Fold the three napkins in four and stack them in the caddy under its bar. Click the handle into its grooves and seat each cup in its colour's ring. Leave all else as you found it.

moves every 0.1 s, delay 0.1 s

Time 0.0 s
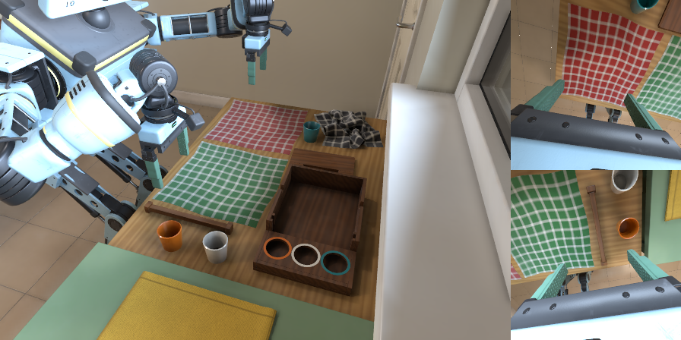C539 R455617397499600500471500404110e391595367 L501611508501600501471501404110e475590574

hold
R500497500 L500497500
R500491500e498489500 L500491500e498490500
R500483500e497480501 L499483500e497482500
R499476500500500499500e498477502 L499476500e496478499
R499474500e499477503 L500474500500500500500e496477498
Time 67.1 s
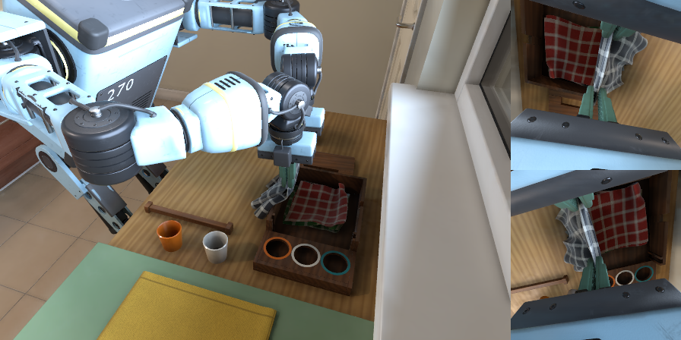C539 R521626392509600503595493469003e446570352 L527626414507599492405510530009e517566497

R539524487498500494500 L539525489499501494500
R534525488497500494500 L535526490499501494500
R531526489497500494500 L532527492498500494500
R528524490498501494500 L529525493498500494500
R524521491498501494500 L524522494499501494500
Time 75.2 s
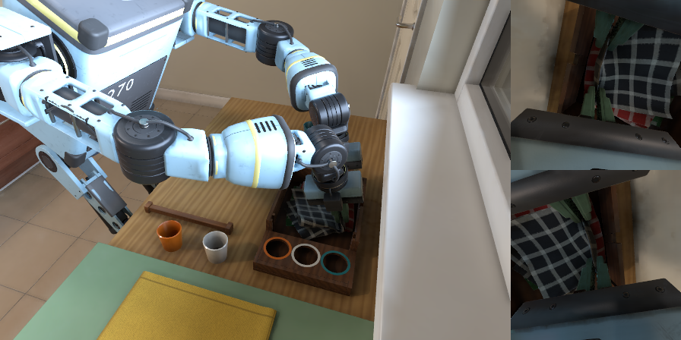C539 R549643385532594510593471477006e455582367 L553643402525594476408530523006e513579487

hold
R500499500 L501498500
R497490501500500502500 L498490500500500502500
R494480502501500503500 L494479501501500503500e503486503
R492473504501500504500 L492473502501500504500e504482503
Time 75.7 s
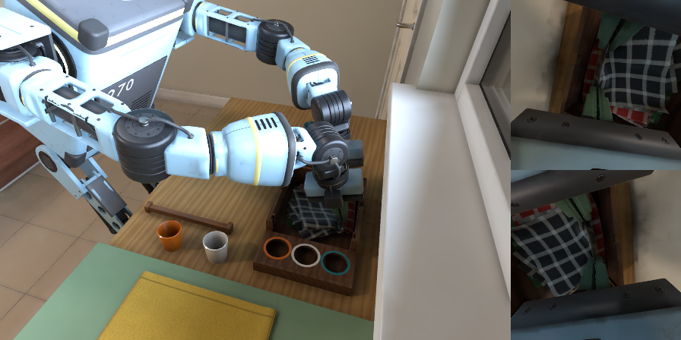C539 R548640385530595510593473477003e455582367 L553640402523594476407528523002e513578487

R490474504501500505500 L492473502501500505500
R494482503 L495482501
R498494502 L498493501
R500499500
hold
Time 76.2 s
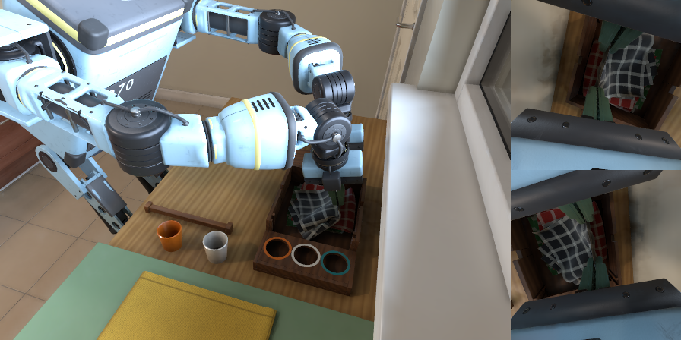C539 R545631387525596511595478476003e455576365 L550631403518596477406524523002e514572488

R499499500 L500499500
R492488502501502502500e497489493 L493488503501502502500
R482475504502504505500 L484474507501505505500
R475466507502504506500 L477466510502505506500
R472466509502504506500 L474465511502504506500
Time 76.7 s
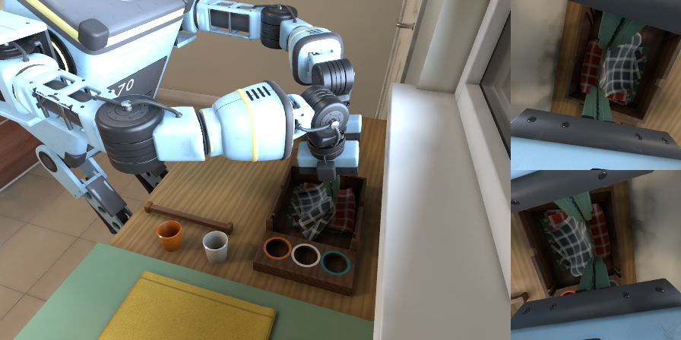C539 R540624387522597511594482472003e453572362 L546624405513597478406519528002e515569491

R470466509502502506500 L472466510502502506500
R469467510502501506500 L470467510502501506500e503481512
R466470512502500506500 L466471511502500505500e503482511
R463474513503500506500e486487485 L463474513502500505500e503486512
R460481514502500506500 L460480513502500506500e502489510
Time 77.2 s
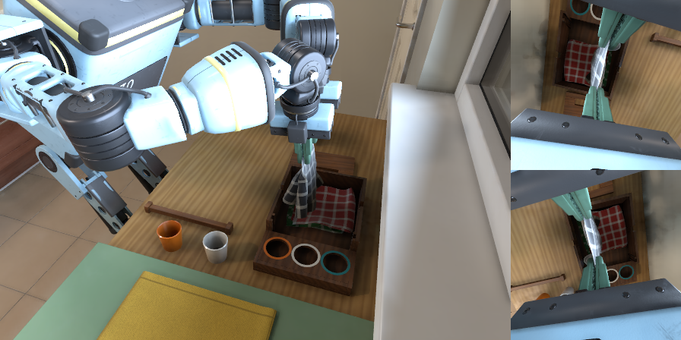C539 R523607393513598514595492469003e447564353 L529607411504598480405510531002e518560498

R460485514502500505500 L460484512502500505500
R461494514502500504500 L461494512501500504500
R463501513 L464501512
R469510511 L470509510
R476518509 L476517507501500501500
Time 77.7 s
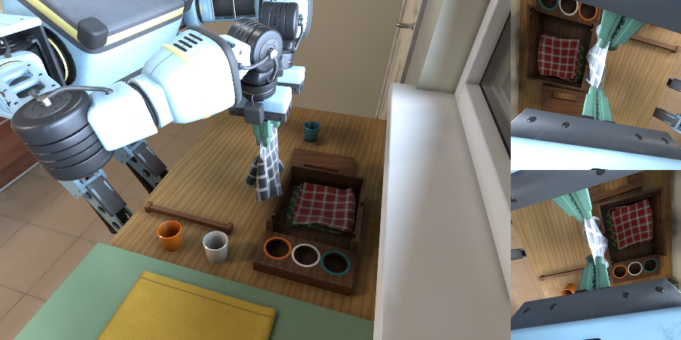C539 R503602400507598516595498469003e438562345 L508602418498598482405504531002e519557504

R483525506 L483525505e501508501
R489529504 L488529503
R494521503 L493520502
R497509501500500501500 L498508501
hold
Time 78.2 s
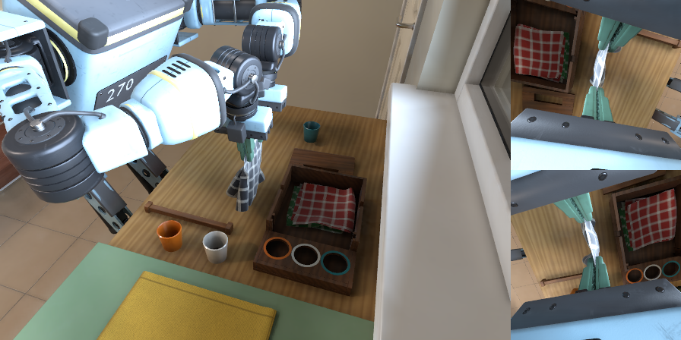C539 R496614402507598516595499469003e434568341 L501614420497598483405503531002e520562505

hold
L500500500
hold
hold
hold
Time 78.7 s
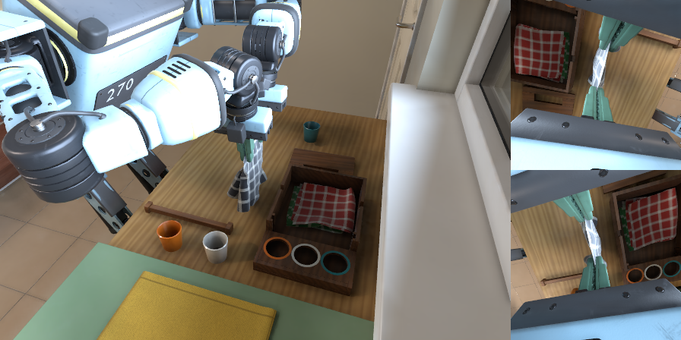C539 R496614402506599516595499469003e434568341 L501614420497598483405503531002e520562505

hold
hold
hold
hold
hold
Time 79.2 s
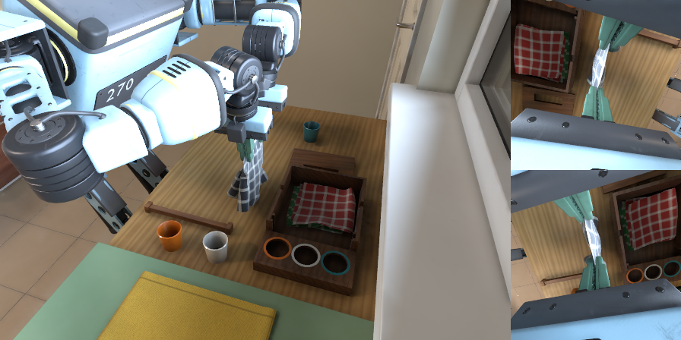C539 R496614402506599516595499469003e434568341 L501614420497598483405503531002e520562505

hold
hold
hold
hold
hold
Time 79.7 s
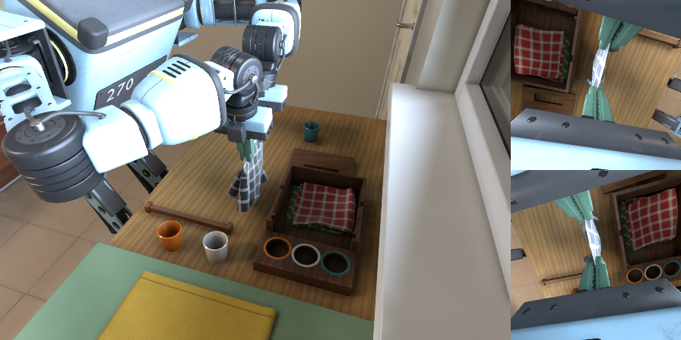C539 R496614402506599516595499469003e434568341 L501614420497598483405503531002e520562505

R500493500493500502500 L499498500493500502500
R499486500486500505500 L498495499486500505500
R499483502483500506500e522475519 L499494500483500506500
R499485502483500506500e521474521 L499496499483500505500
R499487500484500506500 L498498497483500505500
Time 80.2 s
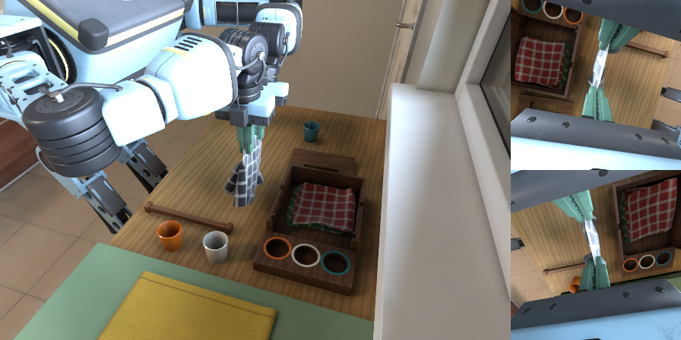C539 R495608402500600496595499469003e440562346 L501612419491593464405502530002e521566514

R499489499484500506500e518476523 L498499495483500505500
R500493500483500506500e517473526 L498503496483500506500
R501492501483500506500e515472527 L499502496483500506500
R500492501484499506500e514474529 L499502496483500506500
R500492500485499505500e512475529 L499501495484500505500
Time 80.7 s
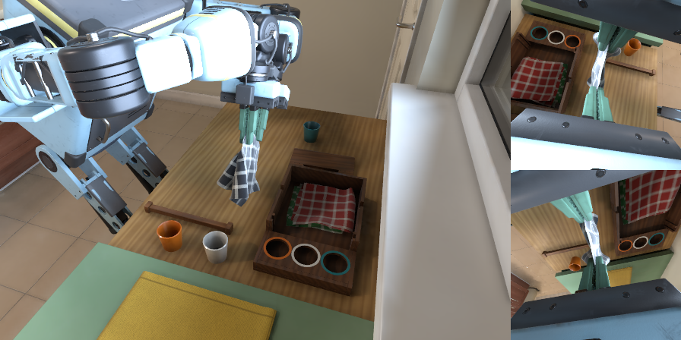C539 R495603402490593466595499469003e450548360 L500612417482576437405502530002e521577527

R500496500490500503500e506486517 L498502498490500503500
Re503496507 L500500499
hold
L500500499
hold
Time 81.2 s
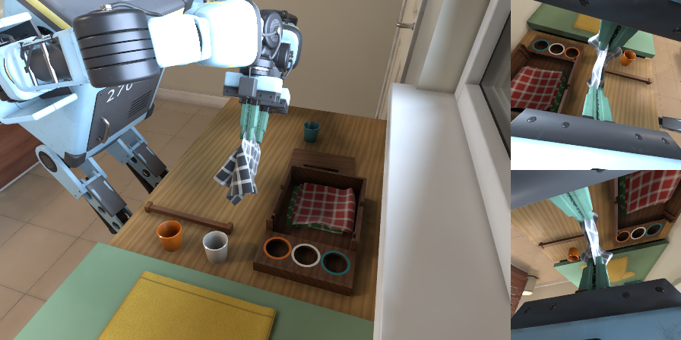C539 R495601402487588455595499469003e453542368 L500613416479567428404502530002e519583533

hold
hold
hold
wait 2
R496497502509500497500e489491488 L497491504509500497500
R493494503518500494500e478487475 L495482508518500494500
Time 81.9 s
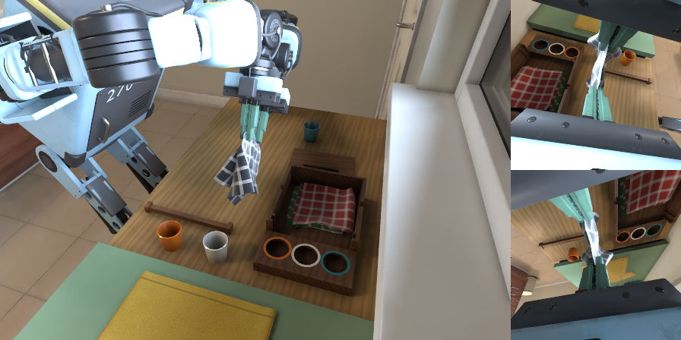C539 R495601403487589456595499470003e453542367 L499613416480568429404502529002e519583533

R491491503521500493500 L493477508522500493500
R491491504522500493500 L493478509522501494500e503458470
R492491505522501493500 L494477510522501494500
R492491505521501493500e475517469 L493477510521500493500
R491489506521500493500 L491475508521500493500
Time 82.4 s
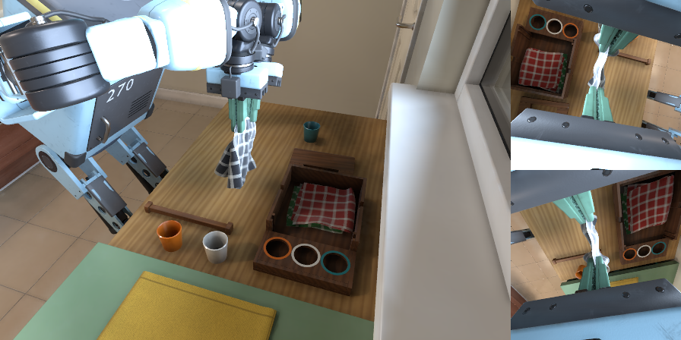C539 R491597405499600494595499469003e440541351 L496600421490592461405502531002e521563519

R490487506521500493500 L490473507522500493500
R490486506521500493500 L490472506522500493500
R490487506519500494512 L490474505520500494500
R494492504512500496500 L493483503512500496500
hold
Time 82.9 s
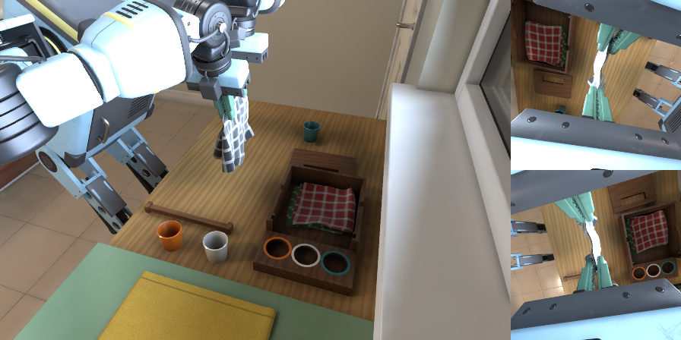C539 R485590408511595530595499468014e425550337 L491586425502600498405503531002e516544500

hold
R501500500500500500515 L501501500500500501500
hold
hold
hold
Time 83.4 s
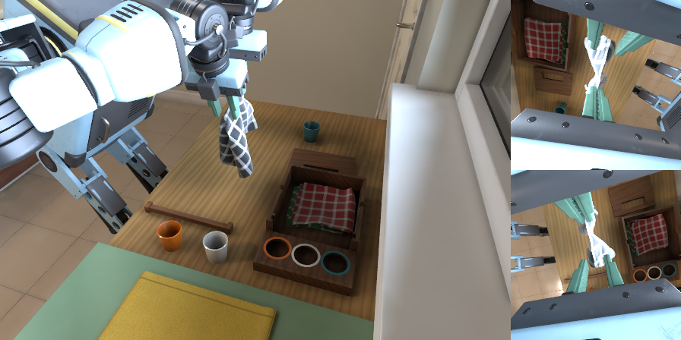C539 R486590408512594532595498468030e424551336 L491586425502600499405502531002e515543499

R499499498500500501506 L500498501
R494495486 L500489502e498491503
R489492472501500500500 L499480502
R486496467502500499500 L498477502
R486503466503500498500e467509486 L498478502
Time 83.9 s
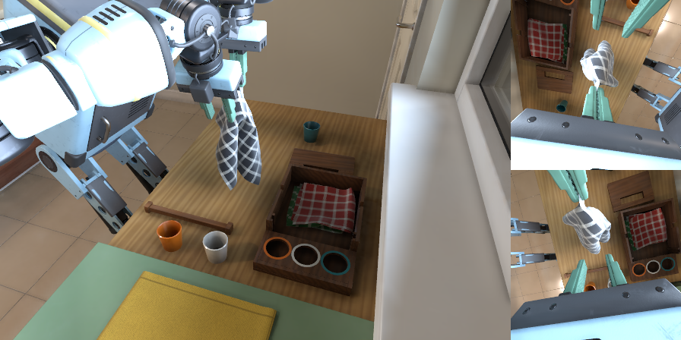C539 R482587400512594533595499468036e419552334 L491580426502600499405503531002e514540499

R487511468505500498500e464513486 L500479502
R488515471506500498503e467513490 L500481502
R492511482e480509494 L499488501
hold
R501499500
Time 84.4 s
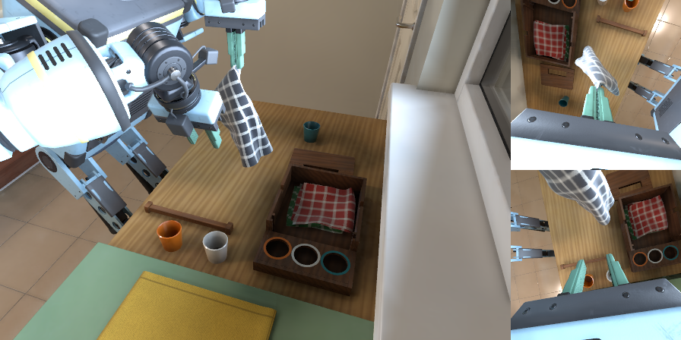C539 R477592386515591540595499468039e402558327 L490571426502600499405503531002e512535500

hold
R500500500
hold
hold
hold
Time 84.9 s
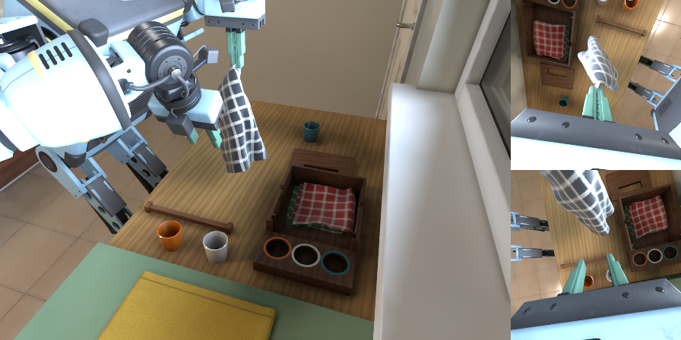C539 R477592386514591540595499468039e402558327 L490571427502600499405502531002e512535499

hold
hold
hold
hold
hold
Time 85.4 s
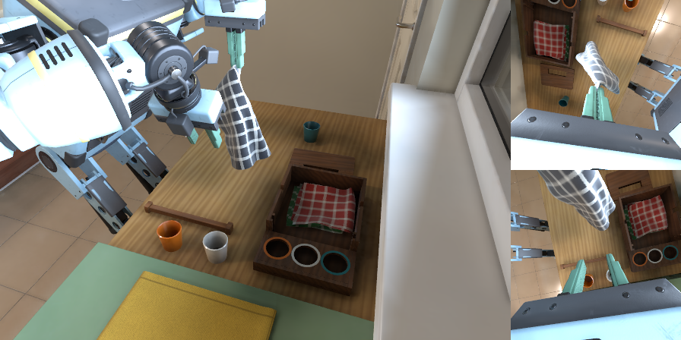C539 R477592386514591540595499468039e402558327 L490571427502600499405502531002e512535499

hold
hold
hold
hold
hold
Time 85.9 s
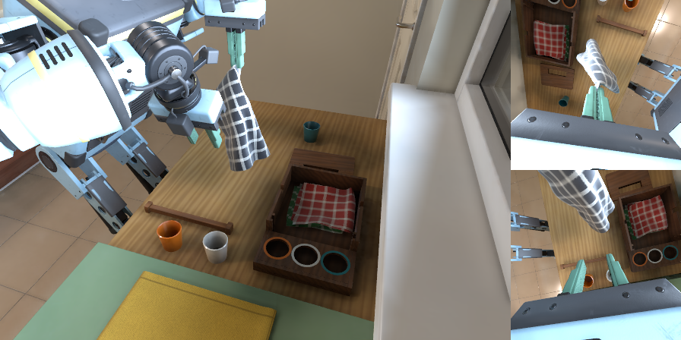C539 R477592386514591540595499468039e402558327 L490571427502600499405502531002e512535499

hold
hold
hold
hold
hold
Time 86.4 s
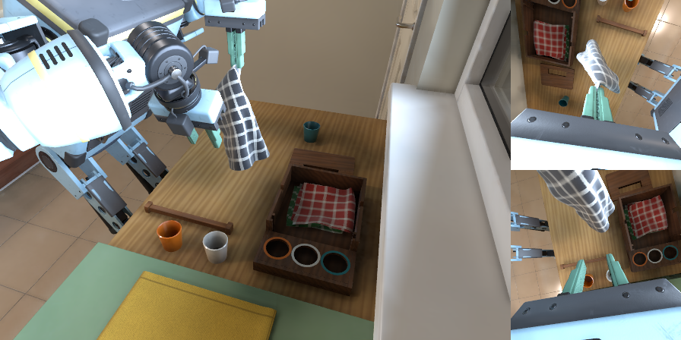C539 R477592386514591540595499468039e402558327 L490571427502600499405502531002e512535499

hold
hold
hold
hold
hold
hold
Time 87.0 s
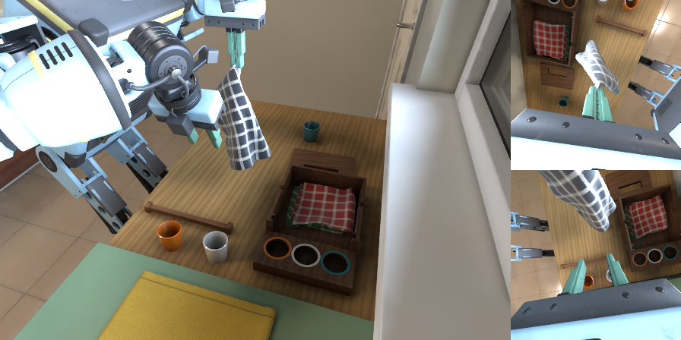C539 R477592386514591540595499468039e402558327 L490571427502600499405502531002e512535499

hold
hold
hold
hold
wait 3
R501505504498500501503 L503514511
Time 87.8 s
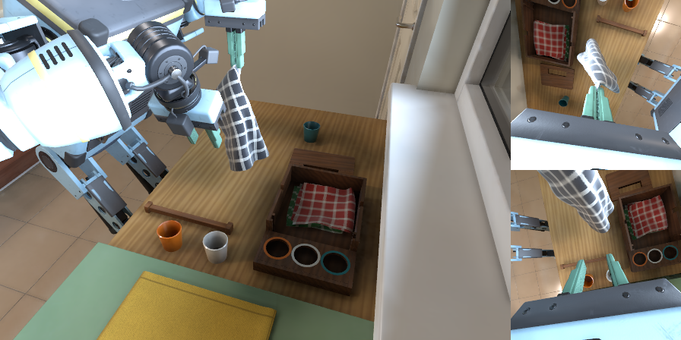C539 R477592386514591540595499468039e402558327 L490571427502600499405502531002e512535499

R502511508496500502500 L506527523
R504514512495500502500 L509533530
R504515514495500502500 L509532531499500501500e512517535
R504518516494500502500 L508532532498500501500
R504519517494499502500 L508531532498500501500
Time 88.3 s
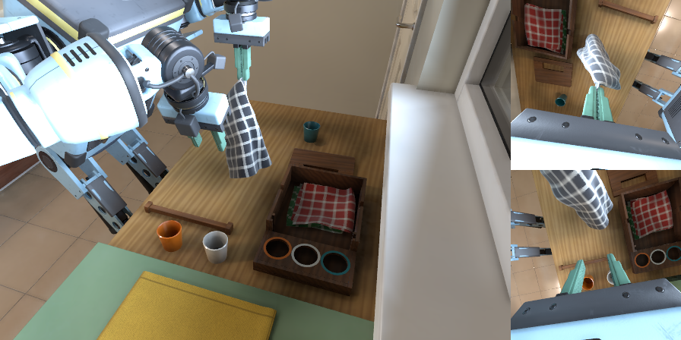C539 R478598391512594533595499468042e408558329 L493584438502600498405502531002e517542512

R505519518494500502500 L509532533498500501500
R505520519494500502500 L509532533497500501500
R506520520493500502500 L509532532
R506520521493500502500e528497514 L509532532498500501500
R506520521494500502500 L509532532498500501500
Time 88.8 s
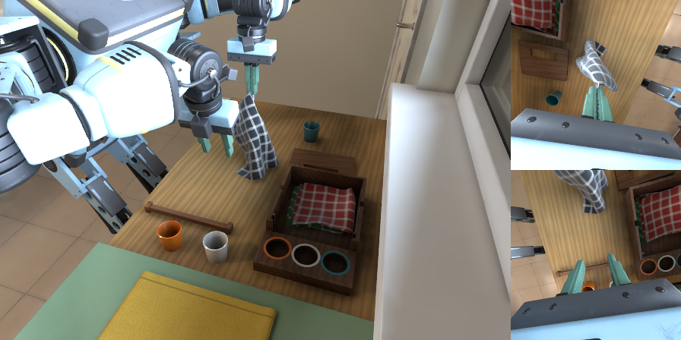C539 R481609401508597522595499469042e421559334 L498601455501600493405503531002e520555534

R506520522494500502500 L508532532498500501500e491518541
R506521523494500502500 L508533530498500500500e489517540
R506522523494500502500 L508532528498500500500e487517536
R506522523494500502500 L507532527498500501500e485517535
R506523523494500502500 L507533527498500501500e484514531
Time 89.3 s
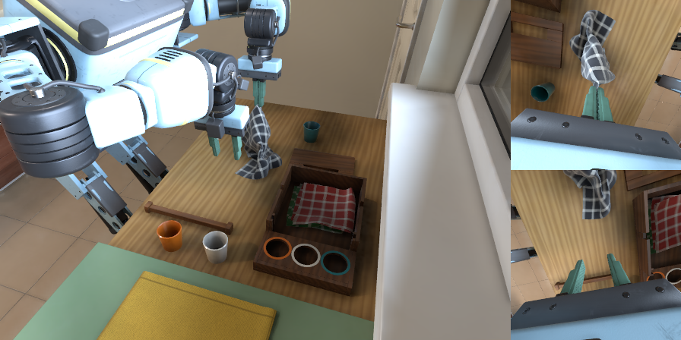C539 R484620413505599510595499469042e437559344 L503619472499599489405503531002e515565555

R506524524494500503500 L507534526
R506522523494500502500 L507530524499500500500
R504513514 L504518515
R500505505499500500500 L501506505499500500500
R500500499
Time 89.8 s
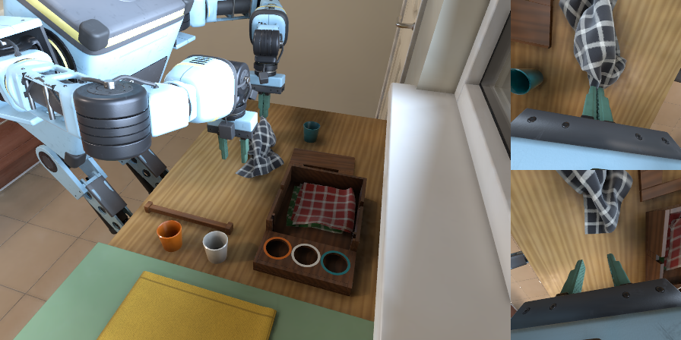C539 R487631425501600499595499469042e450563356 L506635485498599486405502531002e507572569

hold
hold
hold
hold
R501499500
hold
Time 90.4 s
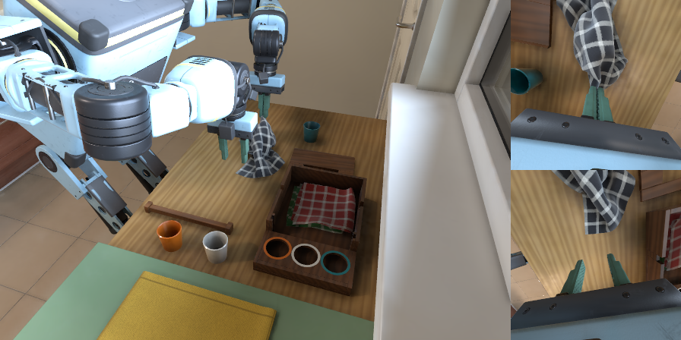C539 R487631424501600500595499469042e450563356 L506635484498599486405503531002e507572570

R500500501
hold
hold
R510500504500488500497
R520499508500475500496
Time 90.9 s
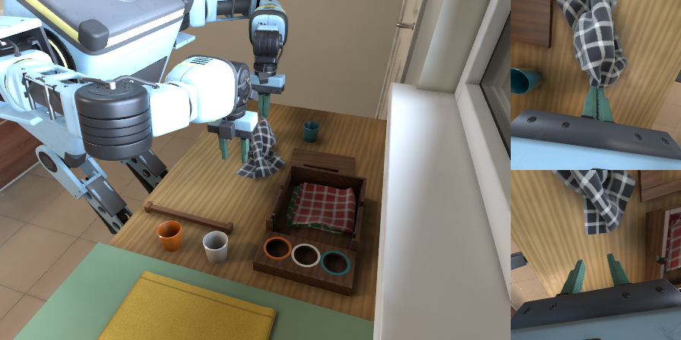C539 R488631425501600500596499471041e450563357 L506635484498599486405503531002e507572570

R524499511499470500500e512499517
R524500511499470500500e512500518
R524503511500470500500e512502519
R524507512500470499496 L500501500
R525510514499470499500
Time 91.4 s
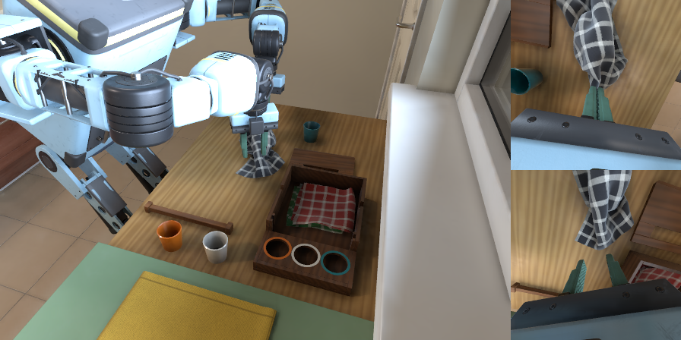C539 R500632431500600500597500526034e456564366 L506635484498599486405503531002e507571570

R526512515499470499500
R526513515500470499500
R524513514500472499500
R515508509500482499500
hold
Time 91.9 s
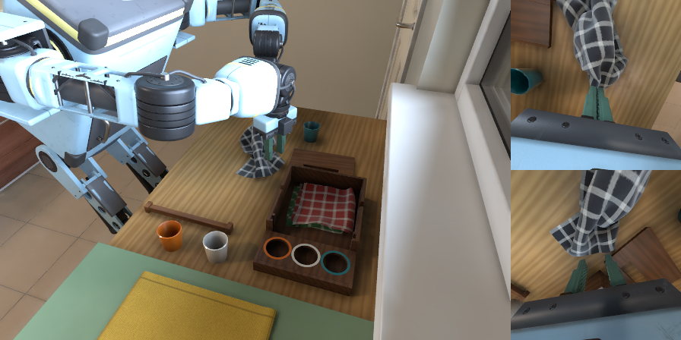C539 R513638439501600500570500571034e463570379 L506635484498599486405503531002e507572570

hold
hold
R501500500500500500500
hold
R500506501500501500500e501500502
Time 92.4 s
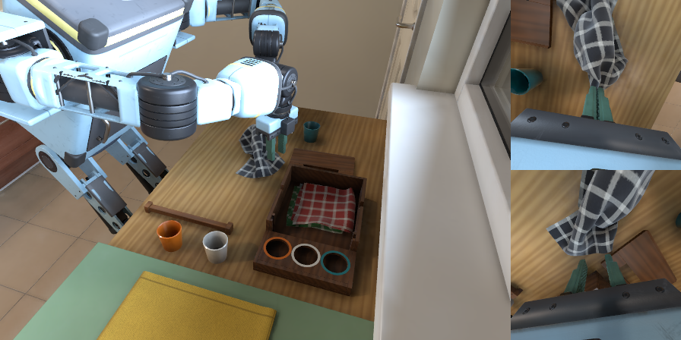C539 R514638439501600500568500573034e463571380 L506635484498599486405503531002e507572570

R499518501500502500500e501506503
R500525501500502500500
R500525501500502500500
R500521501
R500517501500501500500
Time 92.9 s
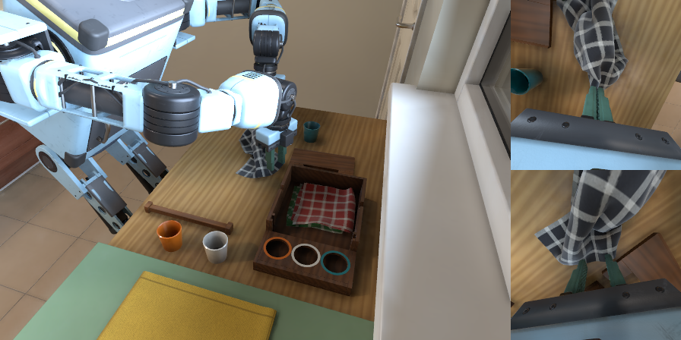C539 R514648440501600500571500571034e463575382 L506635484498599486405503531002e507572570

R500512501500500500490
R499506500500500500490
R499506500500500500490
hold
R499506500500500500490
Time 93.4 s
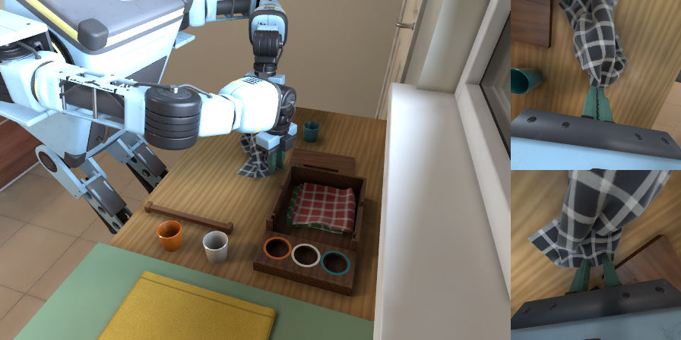C539 R514651440501600500571500571018e463577383 L506635484498599486405503531002e507572570

hold
R499505499500500500493
hold
R499504499
hold
R499503499500500501495
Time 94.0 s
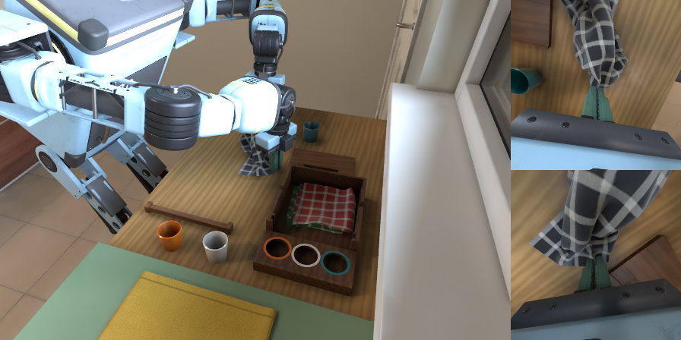C539 R514651440502600500571499570005e463577383 L506635484498599486405503531002e507572570

hold
hold
R500503499499500500500
hold
R497494498499502500500 L500496499501500500500
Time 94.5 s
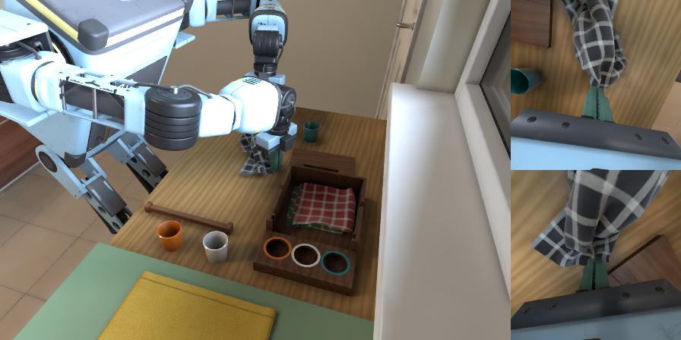C539 R514651440501600500571499570002e463577383 L506635484498599486405503531002e507572570

R493477496500507500500e498483489 L499489498502500499500
R489463493500511500500 L497482497503500499500
R485459491500514501500 L495480497503500499500
R480462489501517501500 L494479496503500500500
R477464486501520501500 L493478495502500500500
